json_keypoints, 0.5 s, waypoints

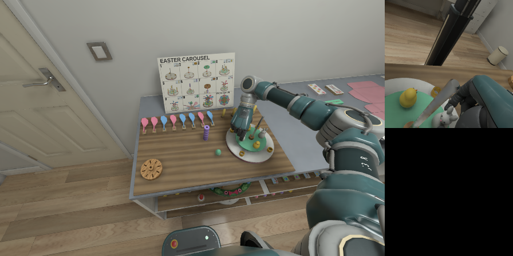R 467 -300 84, -9 -12 -99, -79 61 0, 14, tips 16 26 124, 16 65 125, 6 45 63, -10 43 56, -22 42 51. Base. Camera 129 -16 619, 61 -9 -79, -15 -99 0
{"arm": {"points": [477.5, -285.5, 203.0, 480.3, -310.2, 84.4, 453.3, -289.4, 84.3], "thumb": [15.5, 25.8, 124.0], "index": [15.7, 65.0, 125.3], "middle": [6.4, 44.8, 62.9], "ring": [-10.1, 43.1, 55.9], "little": [-21.9, 41.6, 51.4]}, "base": [0.0, 0.0, 0.000]}

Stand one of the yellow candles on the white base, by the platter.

{"arm": {"points": [487.6, -278.6, 258.7, 488.5, -304.0, 140.2, 462.6, -280.6, 140.1], "thumb": [15.7, 25.3, 123.9], "index": [15.6, 67.2, 125.3], "middle": [6.5, 43.4, 72.7], "ring": [-10.0, 39.3, 63.6], "little": [-21.1, 39.0, 58.3]}, "base": [-0.2, 0.0, 0.000]}
